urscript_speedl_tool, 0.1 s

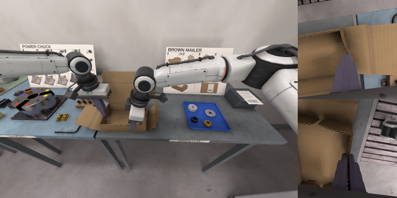R -79 407 250, -26 97 -1, 0 -1 -100, 3. L -227 393 319, 0 100 2, -100 0 2, 0. Base. Head -5 43. Camera 457, 0 68 73, 100 0 0

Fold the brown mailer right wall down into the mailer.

speedl(in_tool([0.000, 0.000, 0.000, 0.00, 0.00, 0.00]), a=5) # right
rq_move(249) # right
speedl(in_tool([0.023, -0.003, 0.006, 0.00, 0.00, 0.00]), a=5) # left
rq_move(255) # left
set_base([0.000, 0.000, 0.00])
set_head([0.00, 0.00])
